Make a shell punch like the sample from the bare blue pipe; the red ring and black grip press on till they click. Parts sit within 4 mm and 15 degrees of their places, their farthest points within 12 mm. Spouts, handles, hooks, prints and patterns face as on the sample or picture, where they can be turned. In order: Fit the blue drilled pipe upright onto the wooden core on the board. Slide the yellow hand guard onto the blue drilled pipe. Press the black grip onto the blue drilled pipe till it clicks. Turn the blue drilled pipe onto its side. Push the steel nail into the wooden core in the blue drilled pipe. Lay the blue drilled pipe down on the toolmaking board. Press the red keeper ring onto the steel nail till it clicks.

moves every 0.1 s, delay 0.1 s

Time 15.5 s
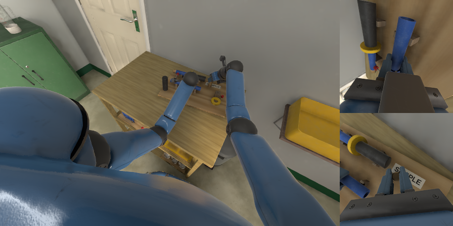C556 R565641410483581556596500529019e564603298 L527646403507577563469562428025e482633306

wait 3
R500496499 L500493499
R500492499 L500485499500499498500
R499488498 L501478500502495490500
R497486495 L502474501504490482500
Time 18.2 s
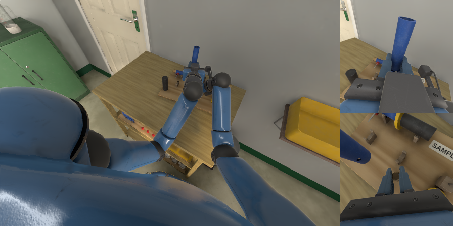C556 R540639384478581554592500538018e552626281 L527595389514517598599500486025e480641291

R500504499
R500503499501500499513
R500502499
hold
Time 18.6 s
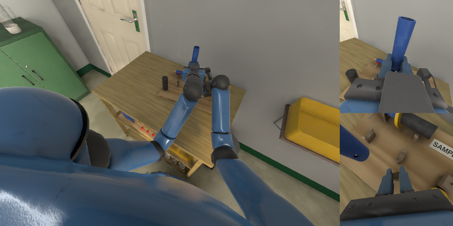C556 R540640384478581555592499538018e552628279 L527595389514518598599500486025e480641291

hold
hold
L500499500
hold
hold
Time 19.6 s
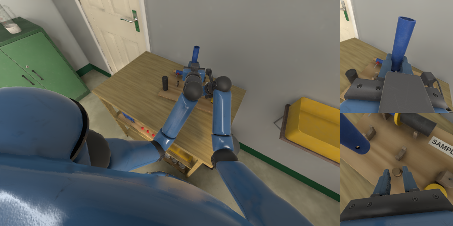C556 R543639378478580556593499538031e554632274 L528595389514518598599500486025e480641290

R534496479509508503500 L523516491
R544501486512511504500 L526519490
R546507493513512504500 L523517491
R543511499512511504500 L518513493500500499500
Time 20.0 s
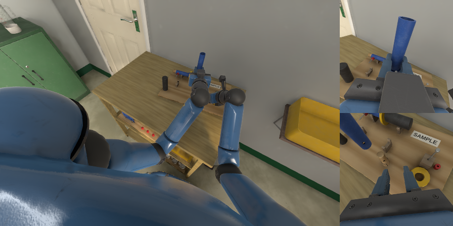C556 R556638371482571568596498527043e558638263 L536602386513517598599500486025e481641287

R529513504510508503500 L509507496
R514513506507506501500 L502502499
R504508504
R501502501501501500500
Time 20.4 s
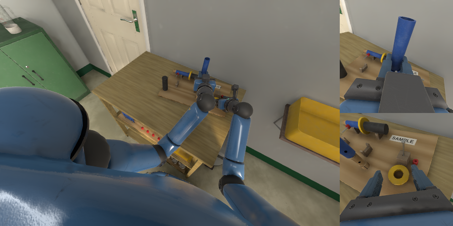C556 R570644372489559580599500514071e559643254 L541606384513517598599499487025e482642286

R500500500
hold
L500500500
L501501501500505501500
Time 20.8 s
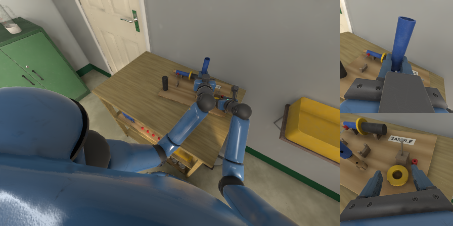C556 R570644372490559580599500513071e559643254 L541606384514517598599499486025e482642286

R500500501 L501503501499511501500
L501504500499510500500
L501505500500505500500
L500507500500502500500
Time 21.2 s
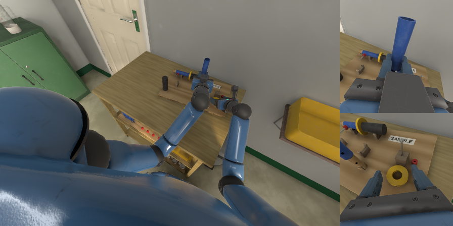C556 R570645372490559580599500513071e560643254 L542607384524519595597500475025e479643285

L500509499
L500510499499500500500
L500512500
L500516500498500501500
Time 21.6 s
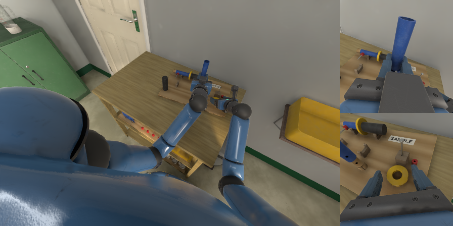C556 R570644372490559580599500513071e560643254 L542610384526518595596500474025e477644284

L500517501497500501500
L500518501
R500500501 L500518500
L500518500
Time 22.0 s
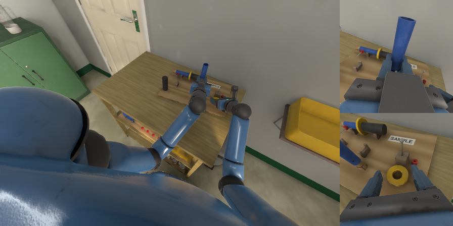C556 R570644372490559580599500513071e560643254 L542615384526519595596499473025e475645282

L500517500497500501500
L500517500496500502500
L500519499495500502500
L500520500
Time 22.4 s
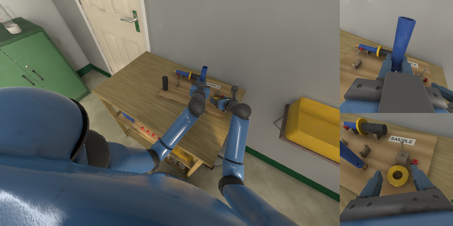C556 R570644373490558581599500513071e560643255 L542618384526518595596500473025e474645282

hold
L501516502494500502500
L501511502496500502500
L500506502497499501500
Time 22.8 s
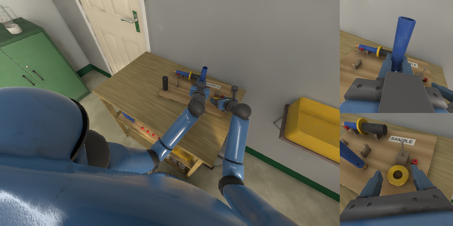C556 R570644373490558581599500513071e560643255 L542618384527517595596500473025e474645282

L500502502499499500500
L500501501
hold
hold
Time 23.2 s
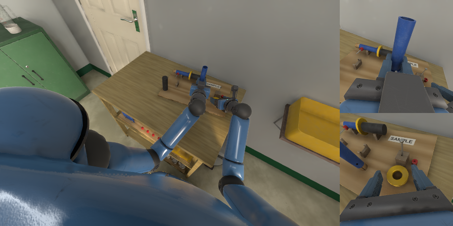C556 R570644372490559580599500513071e560643254 L542617384526518595596499474025e474645282

R499504503 L500501500
R499509505 L500500499
R499510505
R499509505500501500475 L499500499500500500520
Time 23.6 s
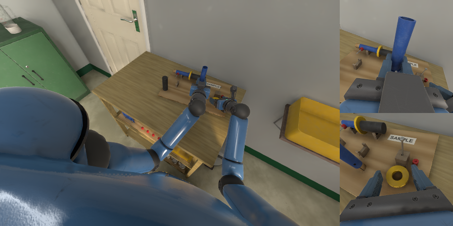C556 R570647374490559580599500513071e559642254 L542617384526518595597500474025e474645281

R500505503
R500502501 L500500500
hold
L500500500
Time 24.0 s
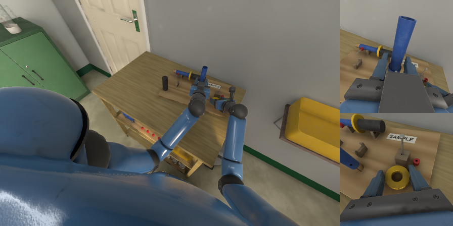C556 R570649375491559580599500512059e559642255 L542618384526518595597500474045e474645281

hold
hold
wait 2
R500495500 L501503500499506501500
R500488500499499500500 L501507500498512501500
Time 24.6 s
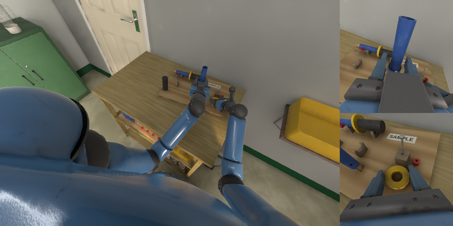C556 R569649375490559580599500512059e559642255 L542618384527518594596500472045e474645281

R499479500500497500500 L501509500498515501500
R498472500500496500500 L501509500497516501500
R497466501500494500500 L501509500497516502500
R496461502500492500500 L502509499497516502500
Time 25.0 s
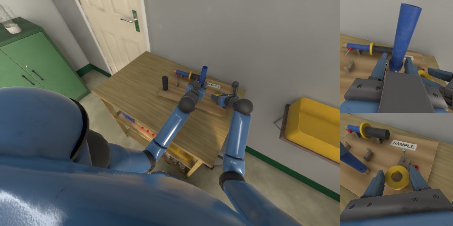C556 R569639375487559580599500517059e560641258 L542622384547523585587500451045e469646281

R495459503500492501500 L502510499497516502500
R494458504500492501500 L501510499497517502500
R492458505500492500500 L501510499498517502500
R491459506500492500500 L502510498498517502500
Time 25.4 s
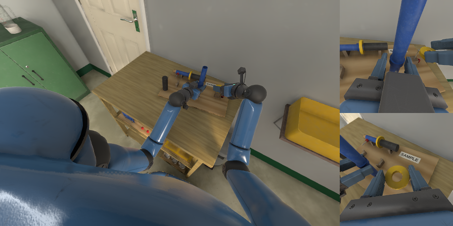C556 R567620376477559577596501529059e564635268 L543626383566528570572500431045e466647282

R489460507500492500500 L502510498498517502500
R487461508500492500500 L502509499498516503500
R484461509501492500500 L502508499498515503500
R483462510501492500500 L501507498498513502500
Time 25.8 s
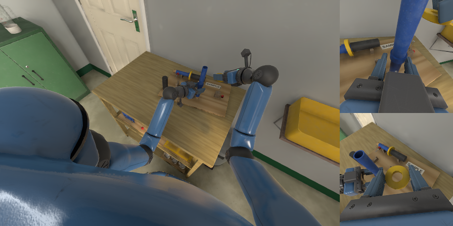C556 R561603380467559574592500540059e567625280 L544631383580533550553501415045e465645287

R480464512500492500500 L500504499499507501500
R477468512500492500500 L500501499500502500467
R473474510500493500500
R471482507500493500500
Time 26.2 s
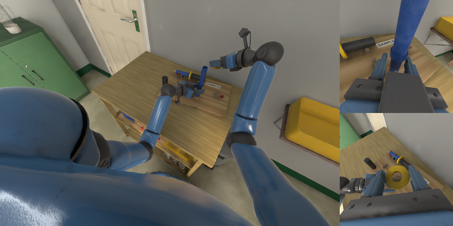C556 R552588385459559569586500551059e566614291 L544632382584534542545500411044e465644291

R473496501501494500500 L500499500
R478508494501495500500
R486512491500496501500
R494510492500496501500
